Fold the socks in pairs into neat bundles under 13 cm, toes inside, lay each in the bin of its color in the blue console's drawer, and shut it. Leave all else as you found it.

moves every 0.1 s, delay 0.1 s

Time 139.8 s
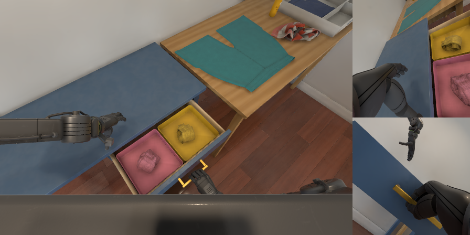C561 R515689278458574553454433558000t513544600i518547603m504542602r490546601l477556591e591614251 L442645311497599489473488404081t512525594i518396595m504397596r489396593l476400576e377560268 E500560

R485493518t501509495i499495498m500499499r500499500l500499500
R474493532t500499500i499501500m500501500r500501500l500501500
R465493543i497504501m500503501r500503501l500503500
R460494550t500501499i499504500m500504501r500504500l500504500
R458495553t500503498i499503500m500504501r500504500l500504500
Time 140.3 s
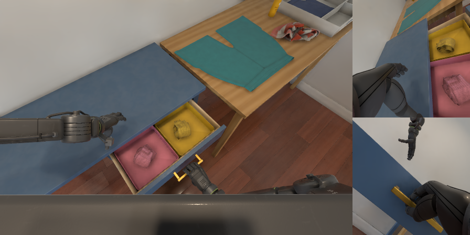C560 R507688290458574553455432558000t512535603i519548604m504543602r490547601l477558591e586616257 L442645311497599489473488404081t512525594i518396595m504397596r489396593l476400576e376560269 E500560

R458496554t500498499i500507501m500507501r500507500l500506500
R459495554t500489500i500512501m500512502r500511501l500508500
R459494553t501488500i500510501m500514503r500507501l500506500
R458494553t501487501i499511502m500517505r500510501l500502500e461501527
R458495553t500493501i499510502m500517504r500509501l500498500
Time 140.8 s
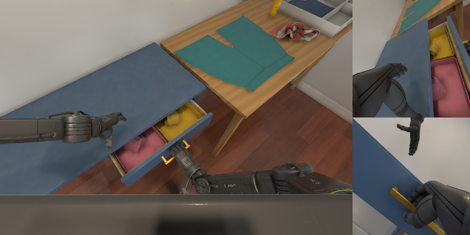C560 R492687309458574553455432558021t513520603i518556604m504550602r490556601l477566591e573618265 L442645311497599489473488404081t512525594i518396595m504397596r489396593l476400576e376560269 E500560

R458495553t500499501i499510502m500517504r500508501l500496500
R463495548i500509501m499517503r500506501
R468496541i500508501m499515503r500502500
R476496531i500507500m499514502r500497500
R482496523m499513502
